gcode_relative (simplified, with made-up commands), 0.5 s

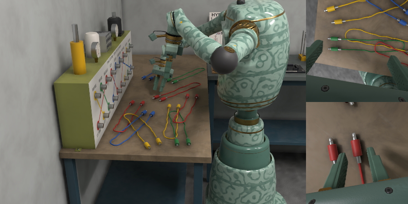R 463 -99 871, 25 35 -90, 80 -60 -1, 34. L 371 328 1112, 18 1 -98, 0 -100 0, 110. Base. Camera 240 1773 1586, 12 -91 -39, -99 -12 -3

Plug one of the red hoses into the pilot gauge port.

T1 G91 G1 X4.8 Y7.7 Z-31.0 A0.0 B0.0 C-0.4 S34.0
